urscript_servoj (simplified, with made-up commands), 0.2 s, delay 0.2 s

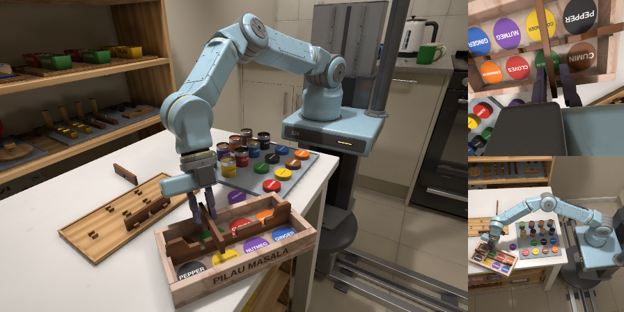R joints 20 67 36 59 -25 54 -75, 777 20 66, 24 40 -89, 86 -50 1, 20. Torso joints 459. Base. Camera 1078 299 400, -72 -52 -46, -56 82 -3
servoj([0.3490, 1.1690, 0.6340, 1.0365, -0.4437, 0.9503, -1.3120])
rq_move(185)
set_torso([0.459])
set_base([0.000, 0.000, 0.0000])

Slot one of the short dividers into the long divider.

servoj([0.3358, 1.1651, 0.6212, 1.0198, -0.4541, 0.9801, -1.3112])
set_base([0.000, 0.000, -0.0002])
